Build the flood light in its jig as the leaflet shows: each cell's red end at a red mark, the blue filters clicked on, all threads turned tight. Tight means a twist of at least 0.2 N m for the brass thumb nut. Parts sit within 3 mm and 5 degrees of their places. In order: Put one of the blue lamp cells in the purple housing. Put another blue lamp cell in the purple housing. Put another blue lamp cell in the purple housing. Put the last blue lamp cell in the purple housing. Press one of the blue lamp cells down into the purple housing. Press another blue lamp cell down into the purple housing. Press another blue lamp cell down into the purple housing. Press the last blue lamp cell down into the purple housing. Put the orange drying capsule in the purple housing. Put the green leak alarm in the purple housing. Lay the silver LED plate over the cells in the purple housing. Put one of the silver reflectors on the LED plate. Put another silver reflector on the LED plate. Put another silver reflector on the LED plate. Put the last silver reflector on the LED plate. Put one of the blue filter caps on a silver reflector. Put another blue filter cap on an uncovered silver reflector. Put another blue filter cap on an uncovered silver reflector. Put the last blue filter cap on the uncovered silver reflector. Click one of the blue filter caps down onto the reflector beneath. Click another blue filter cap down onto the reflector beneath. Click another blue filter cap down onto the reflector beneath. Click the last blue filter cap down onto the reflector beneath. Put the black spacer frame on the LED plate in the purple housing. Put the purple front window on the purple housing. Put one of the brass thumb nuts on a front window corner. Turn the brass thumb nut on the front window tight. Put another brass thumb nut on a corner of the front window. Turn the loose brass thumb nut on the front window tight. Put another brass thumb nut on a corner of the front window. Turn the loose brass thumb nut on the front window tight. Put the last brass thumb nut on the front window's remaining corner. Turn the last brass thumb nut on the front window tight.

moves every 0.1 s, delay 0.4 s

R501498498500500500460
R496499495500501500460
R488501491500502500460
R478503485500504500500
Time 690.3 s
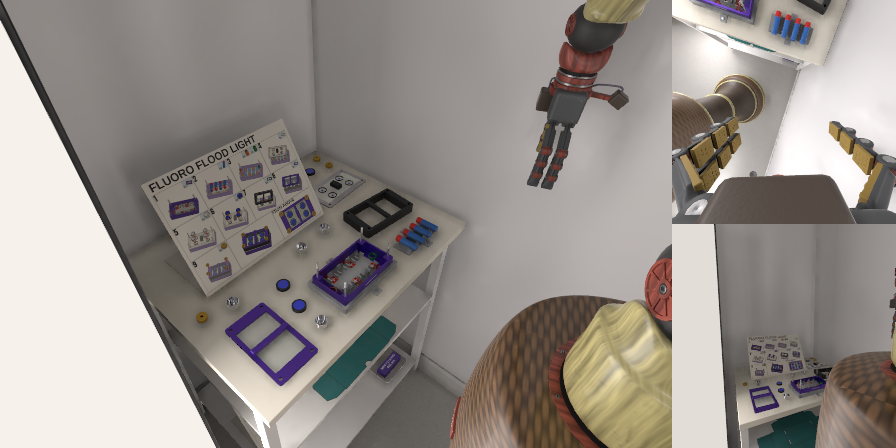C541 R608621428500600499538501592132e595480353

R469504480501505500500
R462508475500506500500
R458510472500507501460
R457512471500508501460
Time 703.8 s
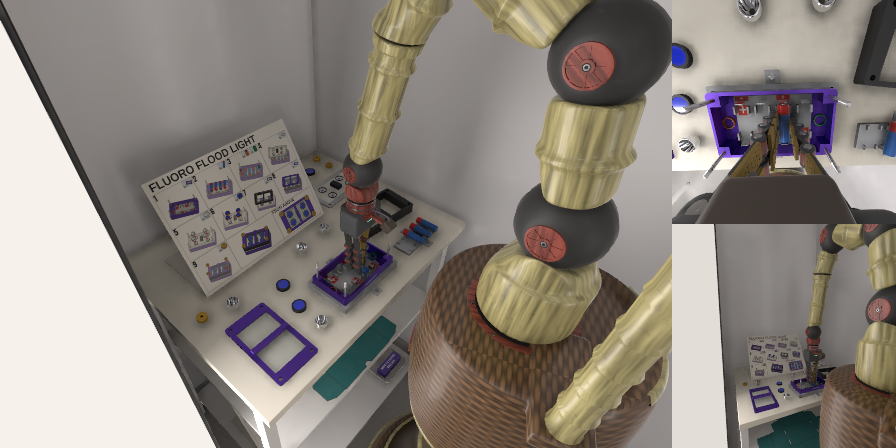C541 R515687424501600500566500575017e539520400

hold
R501498499
R501496499
R502488500
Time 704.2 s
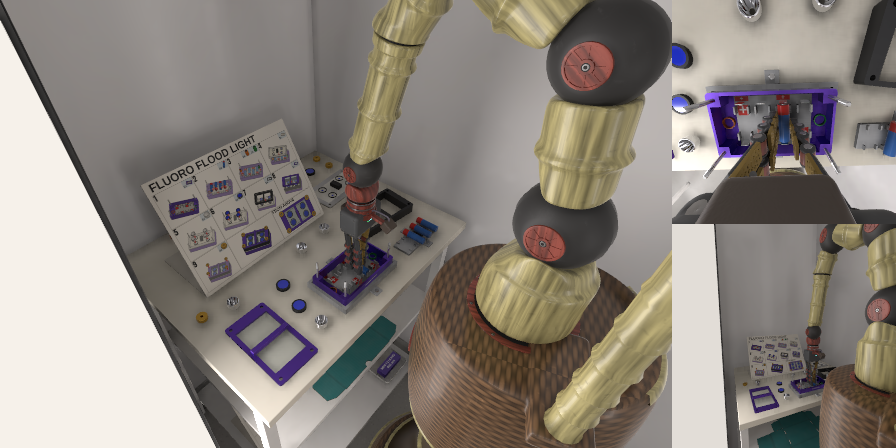C541 R515687424501600500566500575019e539519400

R504478502
R514470509
R525467517
R534466524
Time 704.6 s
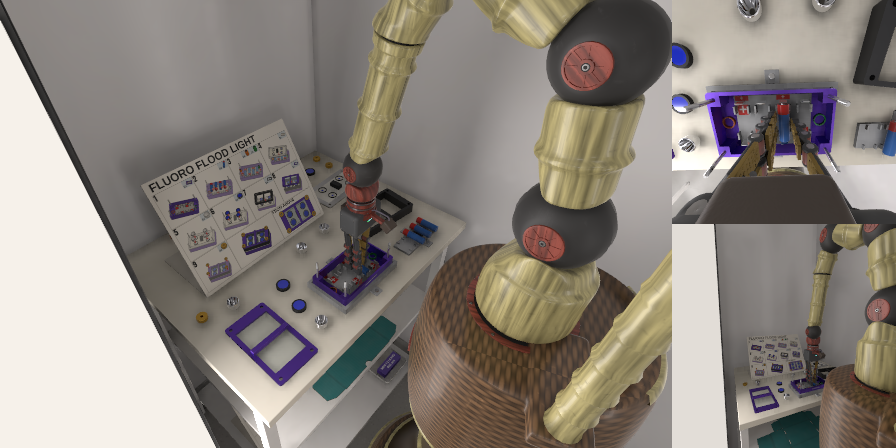C541 R515687424501600499566500575022e539519400

R540469529
R545482533
R548498534500501499500
R546512533
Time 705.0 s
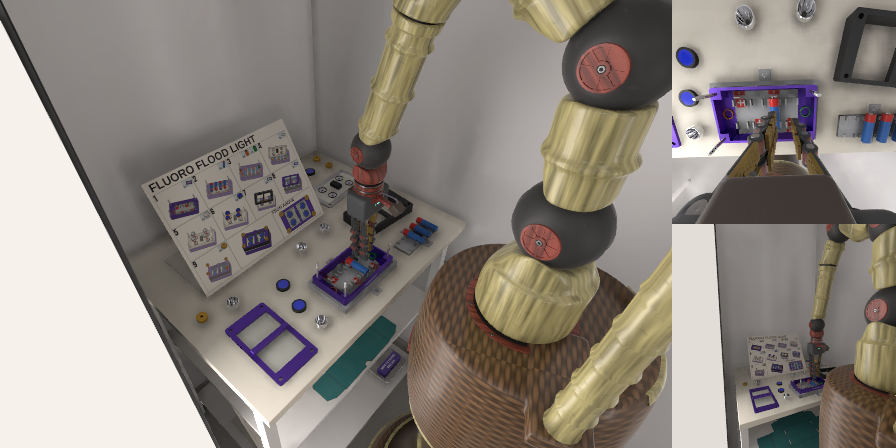C541 R521676428500600500566500575022e548511396

R542519530
R535521524
R527519518
R518517510
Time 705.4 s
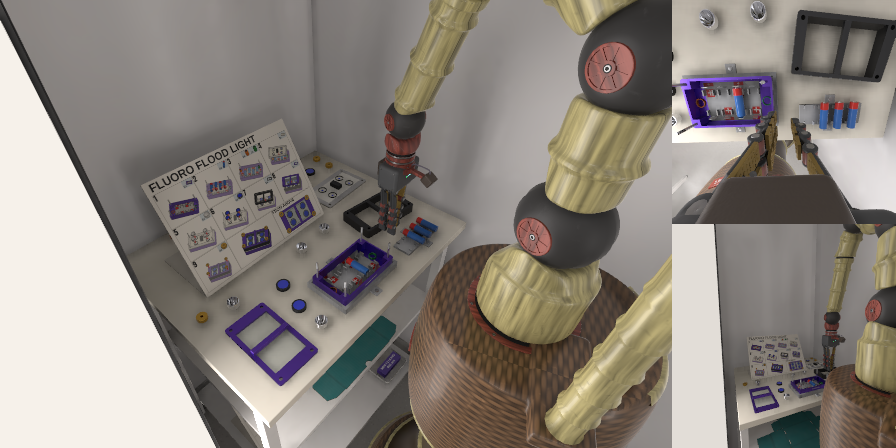C541 R539668441499600499566501575022e561507398

R510516504
R503512501
R501509499
R501505499
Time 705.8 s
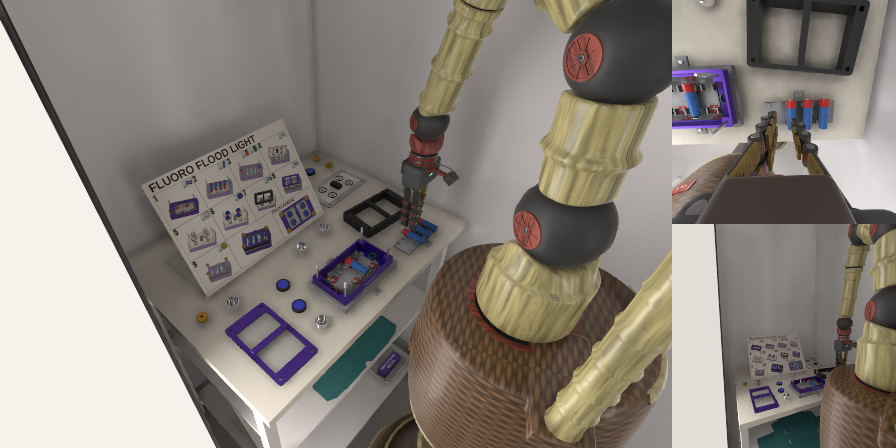C541 R553677453500600498566502575022e566513410

R501502499
hold
hold
hold
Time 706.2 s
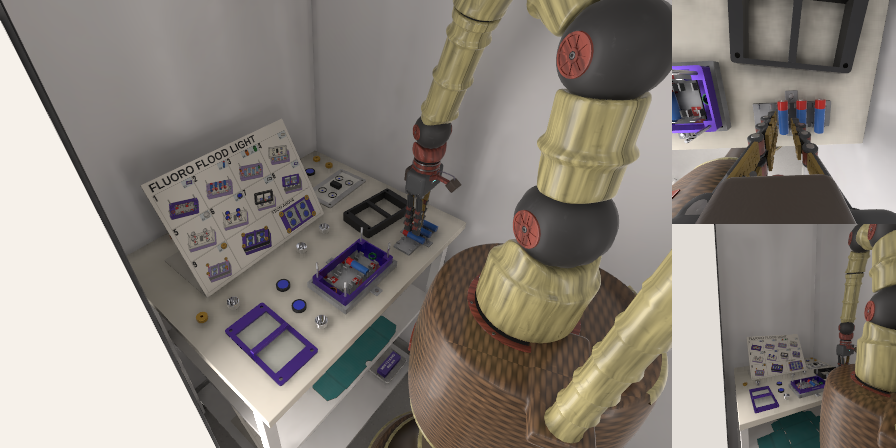C541 R555682454500600499566501575022e566518415

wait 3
R500505498
R500511498500501500500
R500511498
R500507499
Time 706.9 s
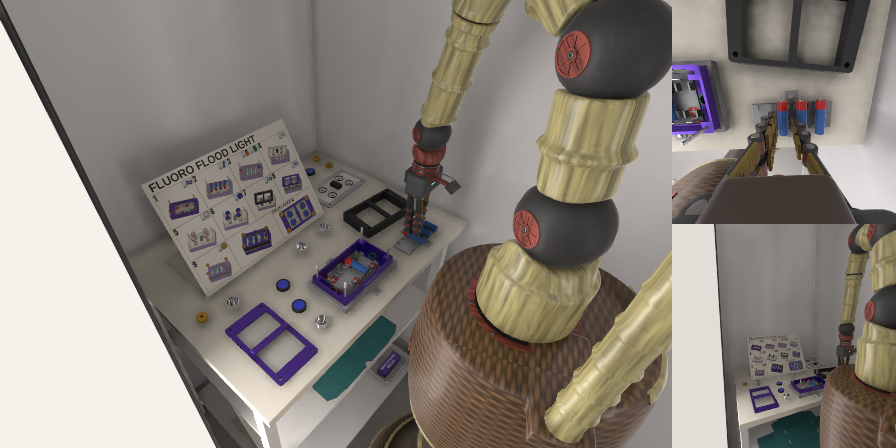C541 R555683454500600499566500575022e566518416

R501504498
R501502498500500500488
hold
R500499499
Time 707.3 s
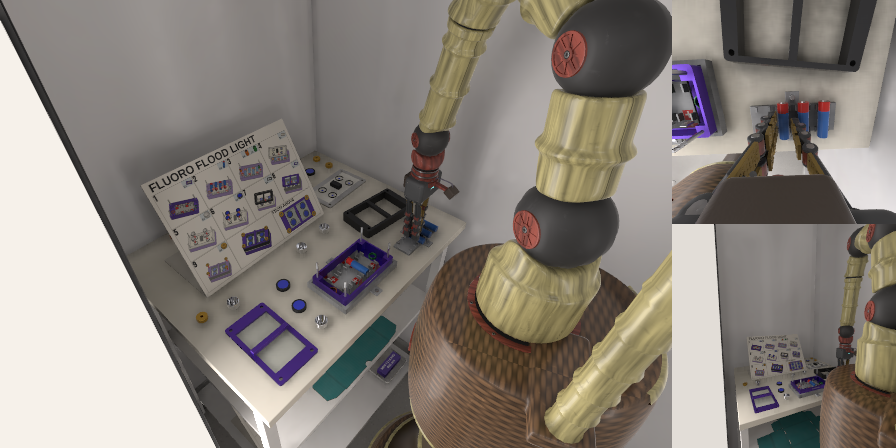C541 R555687454501600499567500574022e565521418

hold
hold
hold
R499488498
